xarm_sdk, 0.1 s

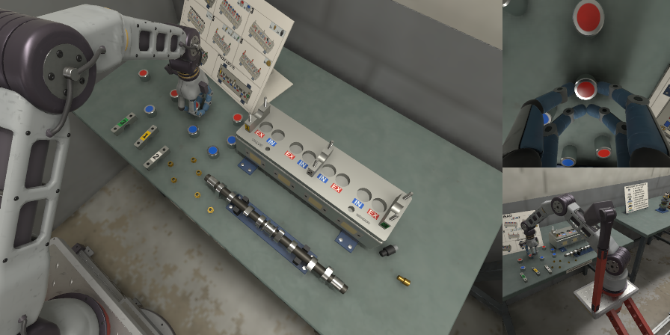R 868 245 907, 0 0 -100, 99 14 0, 29, tips 18 -23 147, 18 22 147, -18 7 142, -18 -7 142. Base. Camera 558 -249 1639, 32 28 -91, 65 -76 -1
arm.set_servo_cartesian([868.0, 244.8, 906.6, -179.9, 0.1, 98.1])
arm.set_gripper_position(197)
arm.move_thumb(18.4, -22.8, 146.6)
arm.move_index(18.4, 22.4, 146.6)
arm.move_middle(-18.4, 7.3, 142.4)
arm.move_ring(-18.4, -7.3, 142.4)
base.move(0.0, 0.0, 0.0)

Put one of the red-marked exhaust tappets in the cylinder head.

arm.set_servo_cartesian([868.0, 244.8, 911.1, -179.9, 0.1, 98.1])
arm.set_gripper_position(92)
arm.move_thumb(18.4, -3.7, 139.8)
arm.move_index(18.4, -4.3, 135.8)
arm.move_middle(-18.4, -4.8, 136.1)
arm.move_ring(-18.4, 4.9, 136.2)
